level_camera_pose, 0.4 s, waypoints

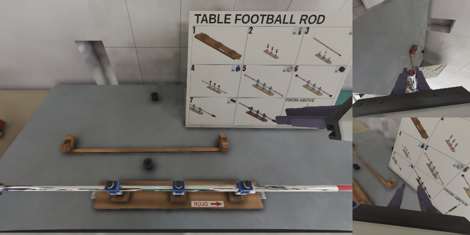R 331 362 288, -40 71 58, 82 0 57, 42. L -516 462 109, 71 35 61, 0 -87 50, 27. Base. Head 0 52. Camera 1349, 0 79 62, 100 0 0
R583590322460571558582500557042 L371615277571535561500413550027 B500500500 E500500

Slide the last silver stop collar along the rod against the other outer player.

L409615277571535561500413550000
